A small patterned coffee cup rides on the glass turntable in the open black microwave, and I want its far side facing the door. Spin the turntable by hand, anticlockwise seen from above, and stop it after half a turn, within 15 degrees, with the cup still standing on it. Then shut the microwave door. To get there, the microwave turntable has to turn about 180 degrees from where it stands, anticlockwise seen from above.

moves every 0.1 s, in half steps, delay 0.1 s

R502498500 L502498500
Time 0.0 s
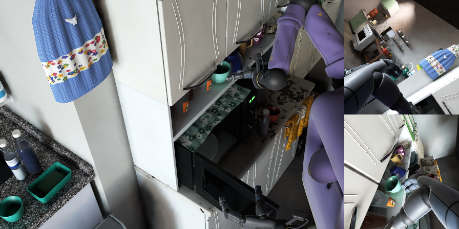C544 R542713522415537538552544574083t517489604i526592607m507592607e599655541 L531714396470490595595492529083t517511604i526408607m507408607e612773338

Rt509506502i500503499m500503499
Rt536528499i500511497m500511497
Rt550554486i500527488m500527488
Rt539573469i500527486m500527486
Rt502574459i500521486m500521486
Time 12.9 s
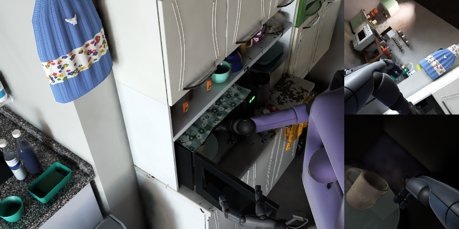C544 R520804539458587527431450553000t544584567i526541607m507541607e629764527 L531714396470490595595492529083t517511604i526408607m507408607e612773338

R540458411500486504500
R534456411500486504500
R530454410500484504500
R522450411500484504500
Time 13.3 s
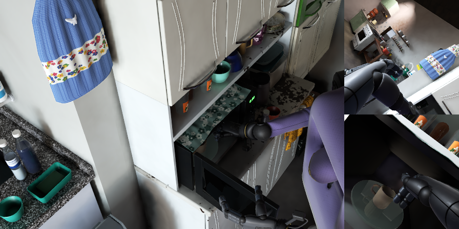C544 R529795520453585522428448545000t544584567i526541607m507541607e639764525 L531714396470490595595492529083t517511604i526408607m507408607e612773338

R516448410500486504500e500514480
R510444412500486502500e489518473
R504442415502486502500
R500438415502486502500
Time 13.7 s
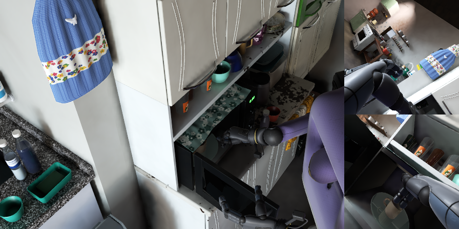C544 R532783501448584517424446537000t544584567i526541607m507541607e639767521 L531714396470490595595492529083t517511604i526408607m507408607e612773338

R496436416500486502500
R492434416500488502500
R488436419502488502500
R486436419502488500500
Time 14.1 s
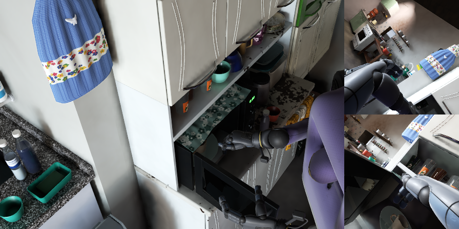C544 R531770482446583513422444528000t544584567i526541607m507541607e630771515 L531714396470490595595492529083t517511604i526408607m507408607e612773338

R484440417502488500500e432514437
R484444415502488500500e433510429
R483456409502488498500e432502432
R485472405502490498500e425492448
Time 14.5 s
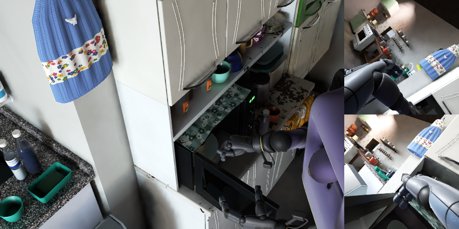C544 R527757464445583509420444520000t544584567i526541607m507541607e616774502 L531714396470490595595492529083t517511604i526408607m507408607e612773338

R489504409502492496500e449492458
R494534418502494496500
R501554439502496496500
R504558465502500496500
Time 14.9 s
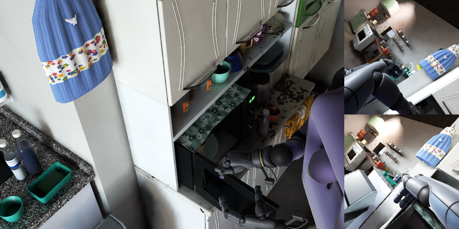C544 R524757444447584507417446514000t544584567i526541607m507541607e605773491 L531714396470490595595492529083t517511604i526408607m507408607e612773338

R505548487
R506530499500500498500
R504514502500500498500
hold
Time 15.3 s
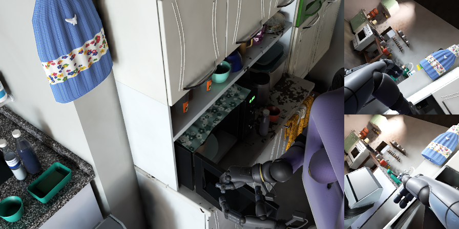C544 R525768439449585508416448514000t544584567i526541607m507541607e608774489 L531714396470490595595492529083t517511604i526408607m507408607e612773338

hold
hold
R511496507
R520496516
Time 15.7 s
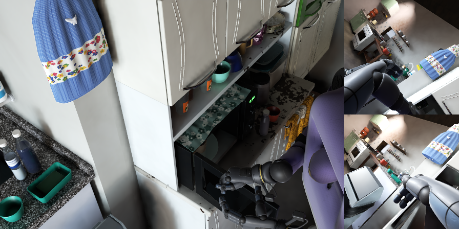C544 R525768439449586508416448514000t544584567i526541607m507541607e609774489 L531714396470490595595492529083t517511604i526408607m507408607e612773338

R532498529500506498500
R541496539500512496500
R553496556500520496500
R561496571500528496500
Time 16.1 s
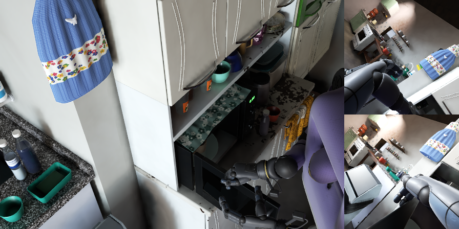C544 R531768444451586510415450518000t544584567i526542607m507542607e613775492 L531714396470490595595492529083t517511604i526408607m507408607e612773338

R560498582500534498500m500499500
R552498586500536502500i500499500
R543498592503534506500 L502498500
R536498597505532507500
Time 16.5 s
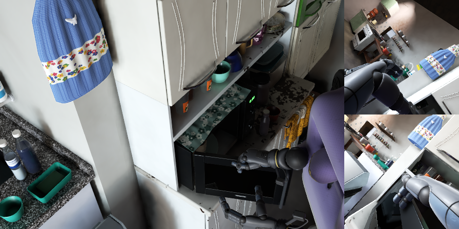C544 R543768462455587520421451537000t544584567i526541607m507541607e625776498 L531714396470490595595492529083t517511604i526408607m507408607e612773338

R526498598505528507500
R518498599505526505500
R506498600505526505500
R496496599505522505500
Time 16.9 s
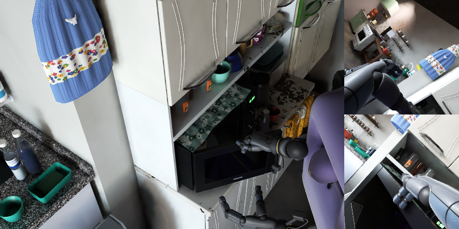C544 R549768484457584533434446552000t544584567i526541607m507541607e634773508 L531714396470490595595492529083t517511604i526408607m507408607e612772338

R490498590504518504500
R487498578504514502500
R485498564502512502500
R484496552500508502500
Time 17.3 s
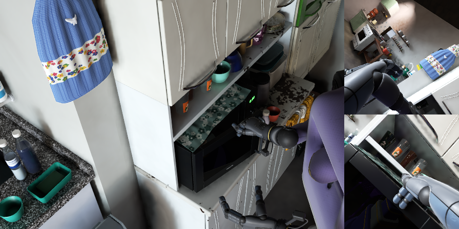C544 R547768504460582541443443559000t544584567i526540607m507540607e636769517 L531714396470490595595492529083t517511604i526408607m507408607e612772338

R487496542500506500500
R490496533500506500500
R491498527
R491498523500502500500
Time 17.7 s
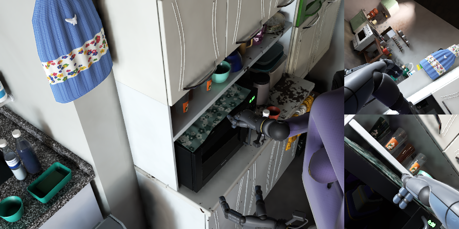C544 R544768514462582543447442562000t544584567i526540607m507540607e635767521 L531714396470490595595492529083t517511604i526408607m507408607e612773338

R490496521
R486498522
R484498522
R486500520
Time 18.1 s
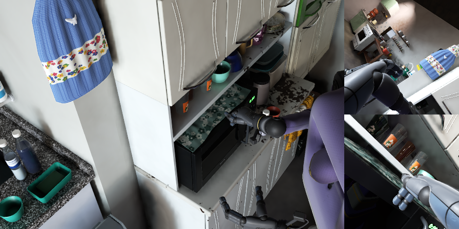C544 R542768518462582544447442562000t544584567i526536605m507536605e634766523 L531714395470490595595492529083t517511604i526408607m507408607e612772338

R488500518i500508504
Ri500511505
R492502515500504500500i500513506m500508504
Ri500514506
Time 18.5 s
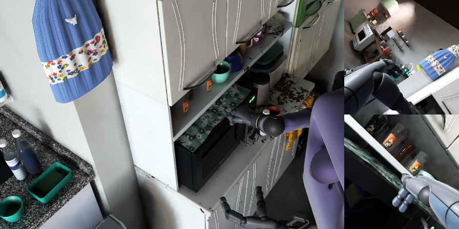C544 R541768519462582544447442562000t544584567i526532602m507532602e633766524 L531714395470490595595492529083t517511604i526408607m507408607e612772338

Ri500516507
R491502513i500517507
R493500505i500518508
R495498495i500519508m500509505
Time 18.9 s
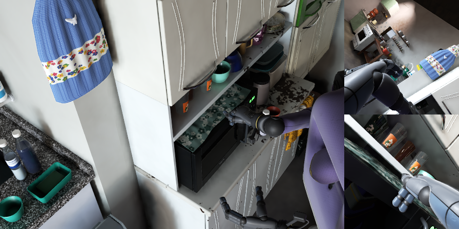C544 R541768519462581544447442562000t544584567i526532602m507532602e633766524 L531714395470490595595492529083t517511604i526408607m507408607e612772338

R499492472i500519508
R502488451
R509486437i500513505
R515484436i500500501
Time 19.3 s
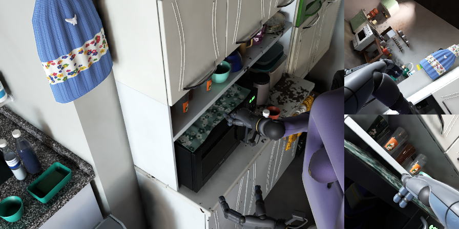C544 R541767513463581544448442563000t544584567i526545608m507545608e630768519 L530714396470490595595492529083t517511604i526408607m507408607e612772338

R514488452i500496498m500495498
R509492473i500495498e495512472
R505494487
hold
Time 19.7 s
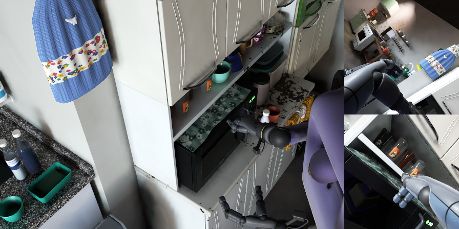C544 R543765503463582544448442563000t544584567i526542607m507542607e628772511 L531714396470490595595492529083t517511604i526408607m507408607e612773338

R502498500
hold
hold
hold
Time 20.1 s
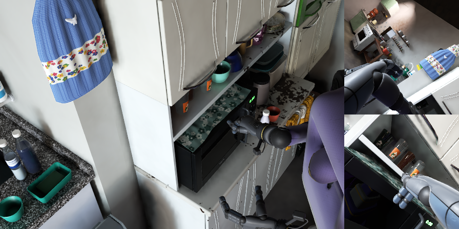C544 R543764502463582544448442563000t544584567i526541607m507541607e628772511 L531714396470490595595492529083t517511604i526408607m507408607e612773338

hold
R502500500
hold
hold
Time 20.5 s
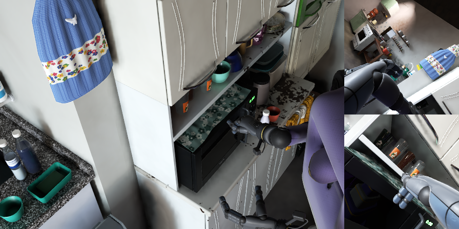C544 R543765502463582544448442563000t544584567i526541607m507541607e628772511 L531714396470490595595492529083t517511604i526408607m507408607e612773338

hold
hold
hold
hold
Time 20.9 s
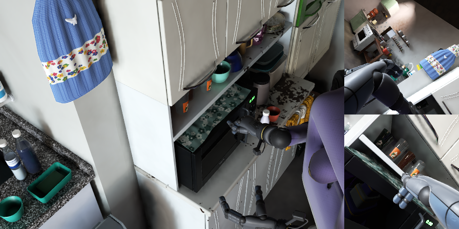C544 R543765502463582544448442563000t544584567i526541607m507541607e628772511 L531714396470490595595492529083t517511604i526408607m507408607e612773338

hold
hold
hold
hold
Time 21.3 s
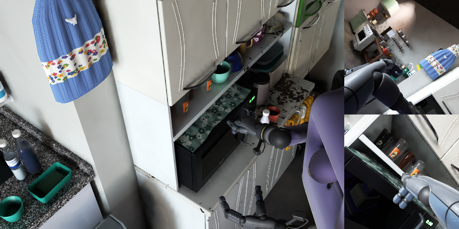C544 R543765502463582544448442563000t544584567i526541607m507541607e628772511 L531714396470490595595492529083t517511604i526408607m507408607e612773338

hold
hold
hold
hold
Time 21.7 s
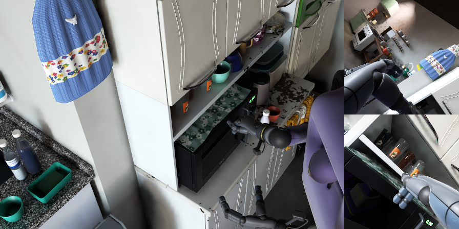C544 R543765502463582544448442563000t544584567i526541607m507541607e628772511 L531714396470490595595492529083t517511604i526408607m507408607e612773338

hold
hold
hold
hold
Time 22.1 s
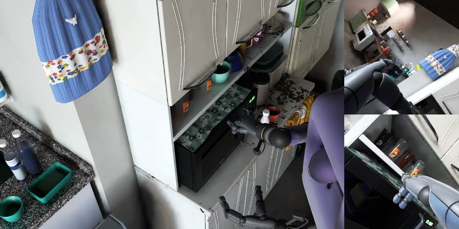C544 R543765502463582544448442563000t544584567i526541607m507541607e628772511 L531714396470490595595492529083t517511604i526408607m507408607e612773338

done
